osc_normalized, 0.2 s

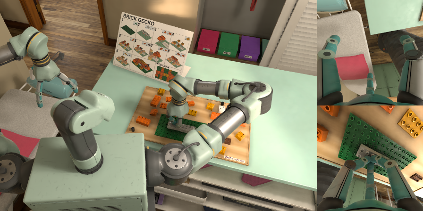R 394 -282 54, 0 0 -100, -34 -94 0, 0, tips 0 -7 148, 7 4 147, -6 4 147. L 450 219 235, 0 0 -100, 0 -100 0, 142, tips 0 82 147, 71 -41 147, -71 -41 147. Base. Camera -279 -141 970, 65 -6 -76, -7 -100 2

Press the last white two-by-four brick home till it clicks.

[-0.004, 0.003, -0.059, 0.000, 0.000, 0.000, 1.00, 0.000, 0.007, -0.005, -0.009, -0.008, -0.005, 0.006, -0.006, -0.006, -0.002, 0.001, 0.001, 0.000, 0.000, 0.000, -1.00, 0.000, 0.000, 0.000, 0.000, 0.000, 0.000, 0.000, 0.000, 0.000, 0.000, 0.000, 0.000]
